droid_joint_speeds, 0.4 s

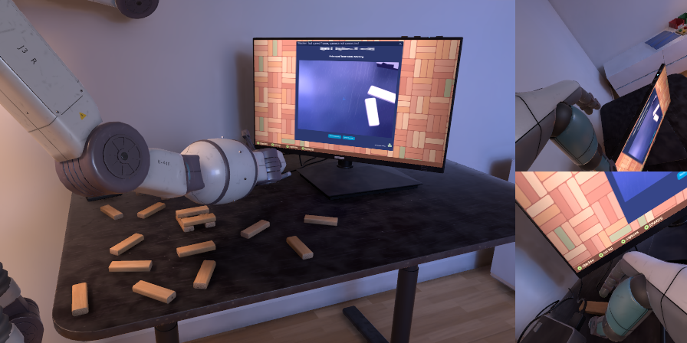R joints 34 4 -30 56 86 -33 -6, 741 139 19, -9 88 -46, 99 10 1, 25, tips 21 26 153, 22 89 154, 9 54 93. L joints 81 13 -38 83 32 -106 36, 814 33 599, 0 0 -100, -100 0 0, 119, tips 21 14 152, 30 -130 154, 6 -130 154. Torso joints 567. Camera 142 -918 424, 47 82 -32, 86 -50 -1

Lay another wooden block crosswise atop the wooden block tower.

[0.00, -0.02, 0.02, -0.04, 0.03, 0.00, -0.06, 0.79, 0.000, 0.000, 0.000, 0.000, 0.000, 0.000, 0.000, 0.000, 0.000, 0.00, 0.00, 0.00, 0.00, 0.00, 0.00, 0.00, 0.00, 0.000, 0.000, 0.000, 0.000, 0.000, 0.000, 0.000, 0.000, 0.000, 0.000]
